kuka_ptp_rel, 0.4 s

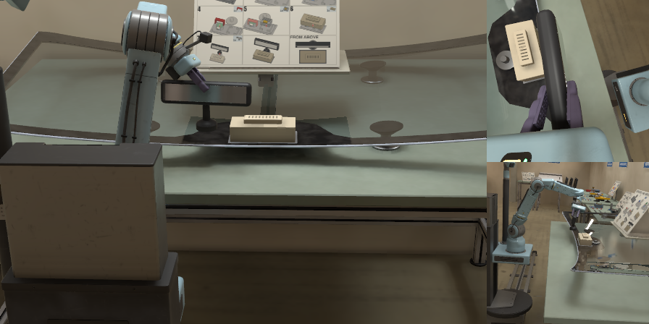R joints 27 19 35 91 -89 117 -115, 494 -133 1065, -20 -66 -73, -98 9 18, 27. Torso joints 373. Base. Camera -1383 -354 1632, 92 6 -38, 6 -100 -1

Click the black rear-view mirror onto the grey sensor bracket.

PTP_REL {A1 -3.23, A2 8.46, A3 -6.85, A4 -19.06, A5 -6.46, A6 3.88, A7 -15.43}
GRIP(18.2)
